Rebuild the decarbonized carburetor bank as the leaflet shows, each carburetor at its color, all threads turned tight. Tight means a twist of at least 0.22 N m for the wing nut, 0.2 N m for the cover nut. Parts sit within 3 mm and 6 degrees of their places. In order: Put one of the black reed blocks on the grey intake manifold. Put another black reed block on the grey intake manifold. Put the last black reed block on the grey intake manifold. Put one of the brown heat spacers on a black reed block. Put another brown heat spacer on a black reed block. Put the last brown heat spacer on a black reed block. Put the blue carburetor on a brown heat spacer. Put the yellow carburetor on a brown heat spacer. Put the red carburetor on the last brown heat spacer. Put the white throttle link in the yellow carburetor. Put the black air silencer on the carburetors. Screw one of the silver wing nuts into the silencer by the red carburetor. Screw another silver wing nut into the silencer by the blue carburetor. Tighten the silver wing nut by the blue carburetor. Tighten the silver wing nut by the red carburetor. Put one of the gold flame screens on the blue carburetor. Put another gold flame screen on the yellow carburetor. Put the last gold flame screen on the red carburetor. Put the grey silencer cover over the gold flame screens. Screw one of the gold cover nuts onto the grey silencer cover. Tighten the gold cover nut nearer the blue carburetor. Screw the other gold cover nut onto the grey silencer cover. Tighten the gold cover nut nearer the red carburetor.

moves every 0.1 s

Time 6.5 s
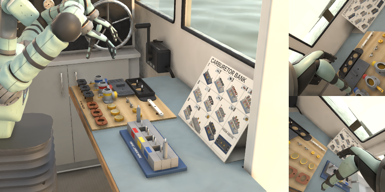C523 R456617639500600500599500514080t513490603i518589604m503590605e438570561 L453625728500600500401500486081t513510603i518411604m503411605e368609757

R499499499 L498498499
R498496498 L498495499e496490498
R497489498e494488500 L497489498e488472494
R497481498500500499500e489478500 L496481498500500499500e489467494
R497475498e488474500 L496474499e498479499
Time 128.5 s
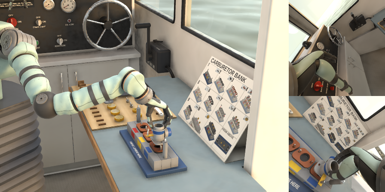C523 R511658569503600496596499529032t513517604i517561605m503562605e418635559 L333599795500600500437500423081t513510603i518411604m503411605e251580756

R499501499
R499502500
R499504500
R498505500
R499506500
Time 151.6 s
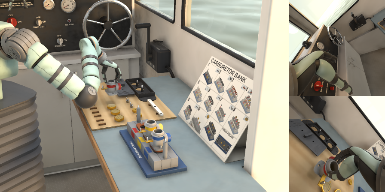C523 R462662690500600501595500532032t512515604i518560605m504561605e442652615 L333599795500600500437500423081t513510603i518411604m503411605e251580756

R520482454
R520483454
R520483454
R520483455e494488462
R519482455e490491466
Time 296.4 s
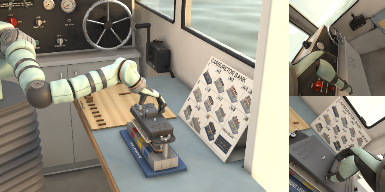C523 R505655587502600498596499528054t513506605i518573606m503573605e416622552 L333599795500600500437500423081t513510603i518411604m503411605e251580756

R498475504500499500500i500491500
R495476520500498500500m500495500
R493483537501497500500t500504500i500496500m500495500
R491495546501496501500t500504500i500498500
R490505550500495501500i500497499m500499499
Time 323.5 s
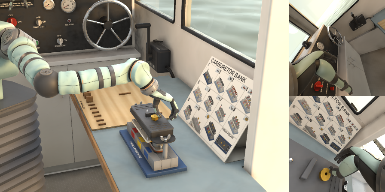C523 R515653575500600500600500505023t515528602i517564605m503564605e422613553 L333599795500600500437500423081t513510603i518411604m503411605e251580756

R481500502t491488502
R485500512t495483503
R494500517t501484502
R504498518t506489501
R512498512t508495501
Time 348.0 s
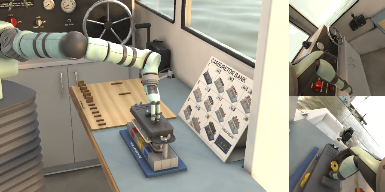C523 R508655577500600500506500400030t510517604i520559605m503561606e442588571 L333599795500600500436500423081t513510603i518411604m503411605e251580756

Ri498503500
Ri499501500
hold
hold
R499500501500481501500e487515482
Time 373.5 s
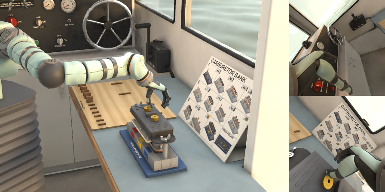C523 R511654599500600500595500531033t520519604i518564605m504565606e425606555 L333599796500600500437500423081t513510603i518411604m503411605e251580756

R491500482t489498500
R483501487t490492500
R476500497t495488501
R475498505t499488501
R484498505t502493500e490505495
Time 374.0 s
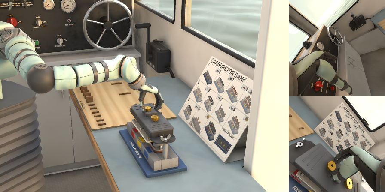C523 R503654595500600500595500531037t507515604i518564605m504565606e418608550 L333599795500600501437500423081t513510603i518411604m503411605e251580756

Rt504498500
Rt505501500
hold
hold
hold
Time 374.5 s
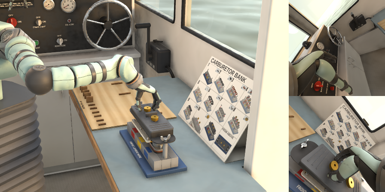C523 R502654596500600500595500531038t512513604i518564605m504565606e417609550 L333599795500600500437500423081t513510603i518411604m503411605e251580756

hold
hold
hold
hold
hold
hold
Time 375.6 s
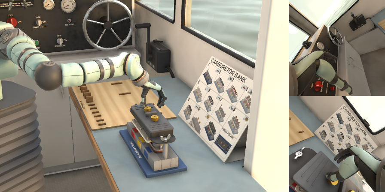C523 R508654602500600500595500531041t515510604i518564605m504565606e425607554 L333599795500600500437500423081t513510603i518411604m503411605e251580756

R513499489t497505500
R506499483t494505500
R499500480t492502500
R490500483t492497500
R483500489t493493501
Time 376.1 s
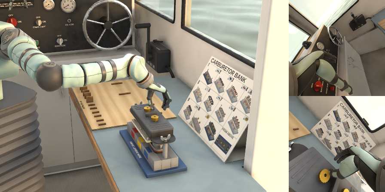C523 R510654595500600500595500531029t512523603i518564605m504565606e423608553 L333599795500600500437500423081t513510603i518411604m503411605e251580756

R481500499t497490501
R483499509t501489501
R491498515t503493500
R500498518t504497500
R509499514t505500500
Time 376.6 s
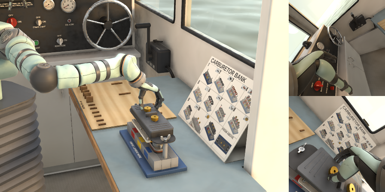C523 R505654600500600500595500531043t509509604i518564605m504565606e421608552 L332599795500600500437500423081t513510603i518411604m503411605e251580756

R515499507t504503500
R516499498t503507500
R514499489t500509500
R507499483t496509500
R500500480t493507500
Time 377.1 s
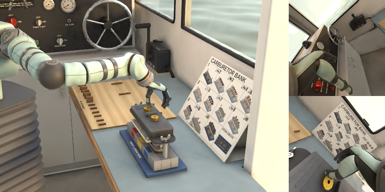C523 R511654599500600500595500531035t522516604i518564605m504565606e426607555 L333599796500600500437500423081t513510603i518411604m503411605e251580756

R491500482t491501500
R483501487t489495501
R481501497t490488502
R482500507t495482503
R489499514t501482502
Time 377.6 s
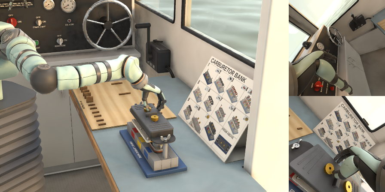C523 R505654596500600500595500531032t504519604i518564605m504565606e420608551 L333599794500600501436500423081t513510603i518411604m503411605e251580756

R498498518t506488501i500501500
R508499516t508495500
R516499509t507500500
R520499499t505505500
R519499490t502509500
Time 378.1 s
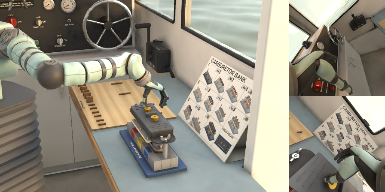C523 R510654602500600500595500531049t517503604i518565605m504565606e426607555 L333599796500600500437500423081t513510603i518411604m503411605e251580756

R510499481t497511500
R499500475t494509500
R487500480t492504500
R478499491t492498500
R477500502t494493501
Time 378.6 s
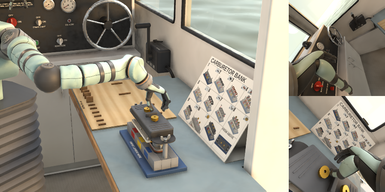C523 R509654594500600500595500531029t511523603i518565605m504565606e422608552 L333599795500600501437500423081t513510603i518411604m503411605e251580756

R482499510t498490501
R489499516t503485503
R494499519t506481504
R492498516t513480504
R489498511t520481504
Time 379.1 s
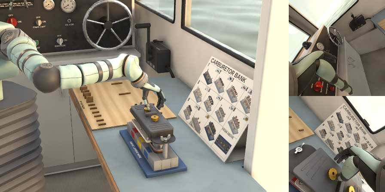C523 R506654599500600499595500532029t490523599i518565605m504565606e422607552 L334599794500600501436500423081t513510603i518411604m503411605e251580756

R486499498t526480505
R488502484t528487504
R495502485t516499501
Rt502507500
Rt496509500
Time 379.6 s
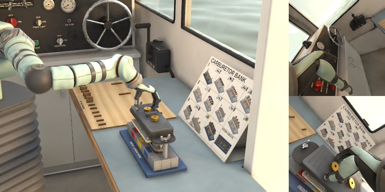C523 R501654596500600500595500532045t519507605i518565605m504565606e417609550 L332599795500600500437500423081t513510603i518411604m503411605e251580756

Rt494507500
R499498500
hold
hold
hold
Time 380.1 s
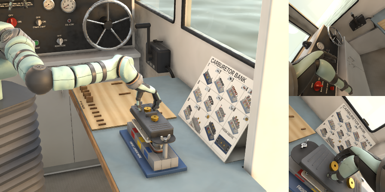C523 R502655596500600500595500531038t513513605i518565605m504565606e417609550 L333599795500600500437500423081t513510603i518411604m503411605e251580756

hold
hold
hold
hold
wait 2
Rt500505500i500496500m500494500
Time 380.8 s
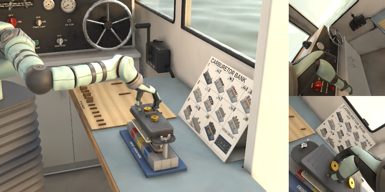C523 R502655596500600500595500531038t513514605i518565605m504564606e417609550 L333599795500600500437500423081t513510603i518411604m503411605e251580756

R499499501
Ri500496500m500494500
Rt500504500i500496500m500494500
Rt500504500i500496500m500494500
Rt500504500i500496501m500494500
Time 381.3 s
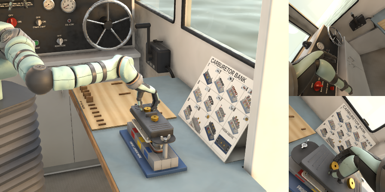C523 R502655596500600500595500531024t513520605i518558605m504556606e417609550 L333599795500600500437500423081t513510603i518411604m503411605e251580756

Rt500505500i500496500m500500499
Rt499500500i500495500
R498498499500502500500i500494500
R499499500500515500500t500507498i499496499m500496499e500506501
R499499500500528500500t502518495i499489496m500492498
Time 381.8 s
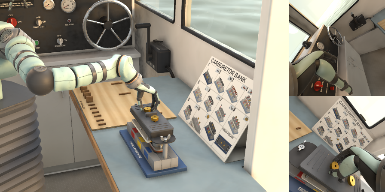C523 R502655596500600500599500516021t512522604i518555606m503556605e418610550 L333599795500600500437500423081t513510603i518411604m503411605e251580756

R499498499500533500500t503528489i499482492m500489496
R500498499500531500500t503526490i499483493
R500498498500520499500t503527489i498483493m501488495
Rm501487495
Ri499485494
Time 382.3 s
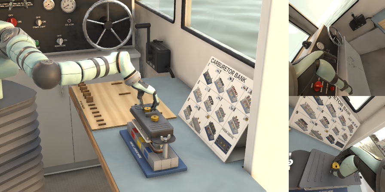C523 R502655597501600500598500480016t511524604i518552604m504556605e422606552 L333599796500600500437500423081t513510603i518411604m503411605e251580756

hold
hold
hold
R499498498500515501500
R499498497500529501500
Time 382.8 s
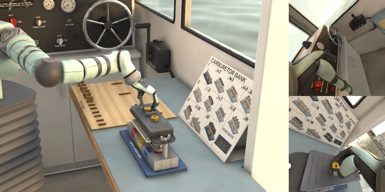C523 R502655597500600501594500465016t510525604i520551604m504556606e424604553 L333599795500600500437500423081t513510603i518411604m503411605e251580756

R499498497499534500500
R499498497499533500500t508527489i497487495m500485494
R498498496500521500500
hold
Rt512527488i497489495m499484493
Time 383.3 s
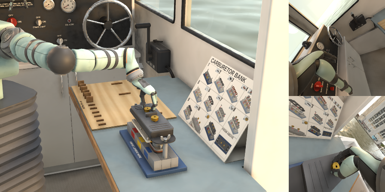C523 R503655597500600500575500434016t508525604i519550604m505557606e432596559 L333599796500600500437500423081t513510603i518411604m503411605e251580756

hold
R497498496
hold
R497498496500504500500
R497498496500516501500
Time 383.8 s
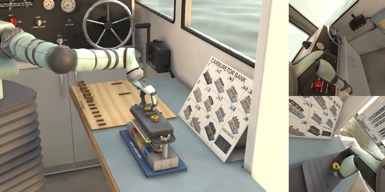C523 R503655597501600501572500430017t510524604i518551604m504557606e433596560 L333599795500600500437500423081t513510603i518411604m503411605e251580756

R497498496500526501500
R496498496499519501500t503526489i499486494m500487495
R493498496500508501500i500487494m500487495
Rt496509496i500487495m499488496
Rt495510496
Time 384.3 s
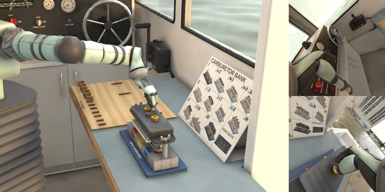C523 R504655597501600500555499417000t521542598i518547603m505554606e438590565 L334599795500600500437500423081t513510603i518411604m503411605e251579756

R492498497t495510495m499487495
Rt495511495i499487494
Rt496510495
Rt495502499i500494497m499493496
Rt493487504i501506501m499502499
R491498497500500501500t492475505i501515501m499509499
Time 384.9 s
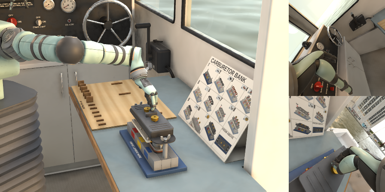C523 R504655596501600500555499416000t521541599i517550604m504554606e438590566 L334599795500600500437500423081t513510603i518411604m503411605e251579756

Rt491473505i501515501m499510499
R492500498t488469506i501511501m499511500
Rt487469504i501504501m500505500
Rt490484501m500504501
Rt499500500
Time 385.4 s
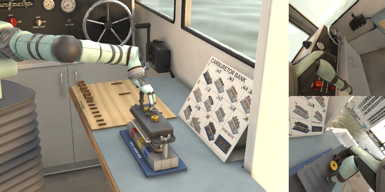C523 R502654596501600499555499416042t510507604i518563606m503561604e438589566 L332599795500600500436500423081t513510603i518411604m503411605e251580756

Rt502507500
Rt503508500m500504501
Rt502505500m500505501
hold
R500501498501496501500
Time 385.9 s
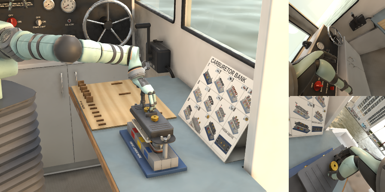C523 R502654596500600499555499417034t512515605i518563606m503561604e438589566 L333599796500600500437500423081t513510603i518411604m503411605e251580756

R500501498501478501500m500506502
R499502499501459501500
R498501498501450501500
R499501497501448500500
R499501498501447500500
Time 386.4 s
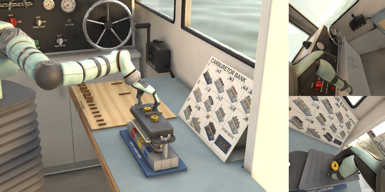C523 R502655596499600500598501482036t513516605i518563606m503567606e424607553 L333599795500600500437500423081t513510603i518411604m503411605e251580756

R499500499501447500500m500499500
R499498500501448500500m500497499
R499497500501452499500m500496499
R500497500501470498500
R500498500501489499500
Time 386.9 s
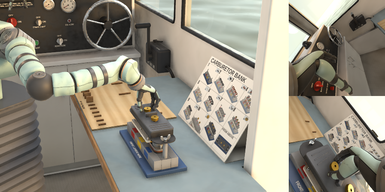C523 R502655596500600500584500555034t513516605i518563606m503563605e417615551 L333599795500600500437500423081t513510603i518411604m503411605e251580756

hold
hold
Rt500503500i500496500m500497500
R499499499t500505500i500494500m500495500
Rt500505500i500494500m500495500
Rt500505500i500494500m500495500
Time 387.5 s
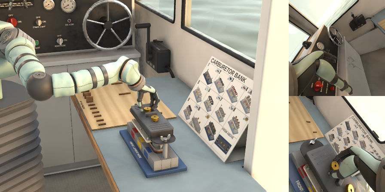C523 R502655596500600500583500555026t513520605i518558606m503559605e417615551 L333599795500600500437500423081t513510603i518411604m503411605e251580756

Rt500505500i500494500m500494500
Rt500505500i500499500m500494500
Rt500501499i500497499m500499499
Rt501512497i499490497m500497498
Rt502523492i499483494m500493496
Rt503529488i499479492m501490496
Rt502525490i499482493m501492497
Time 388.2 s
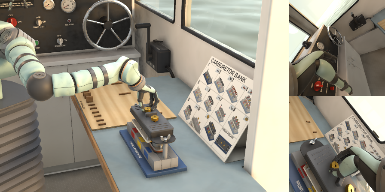C523 R502655596500600500584500555017t514524604i520553605m503555605e417615551 L333599795500600500437500423081t513510603i518411604m503411605e251580756

Rt501520493i498485495m501493498
Rt500522491i497483493m500492497
Rt500525489i498481492m500491496
Rt501526489i498480492m500490496
Rt500526489
hold
R499498498500503500500i501480492
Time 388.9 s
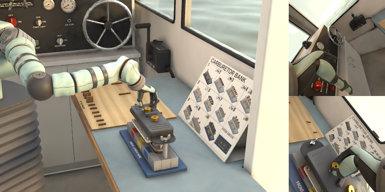C523 R501655597500600500584500555016t514525604i515554605m502554605e417615551 L333599796500600500437500423081t513510603i518411604m503411605e251580756

R500498498500515500500
R500498498500525500500
R500498497500519500500
hold
hold
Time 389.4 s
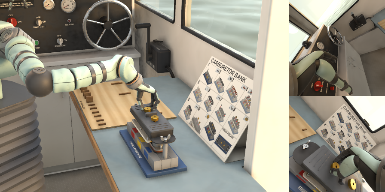C523 R501655597500600500595500532016t511525604i516552605m503555605e417612550 L333599796500600500437500423081t513510603i518411604m503411605e251580756

hold
R500498496500515500500
R500498496500528500500
R501498496499520499500i500483493m501488495
R501498495499508499500
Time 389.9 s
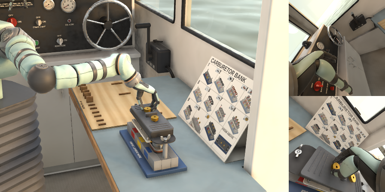C523 R502655598500600500600500507016t507524603i517550605m503556605e419609550 L333599796500600500437500423081t513510603i518411604m503411605e251580756

R500498494
hold
Rt509526490i500485494
hold
R500498494500503500500
R500499495500515501500
